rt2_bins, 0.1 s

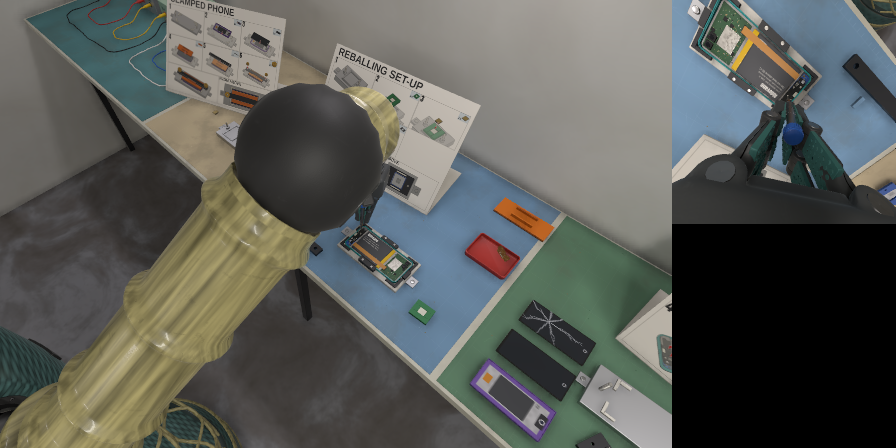R 777 -348 90, 0 1 -100, -8 100 1, 8. Base. Camera 218 -550 856, 52 26 -81, 44 -90 -1

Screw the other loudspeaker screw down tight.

0 128 127 128 127 128 114 240 128 128 128
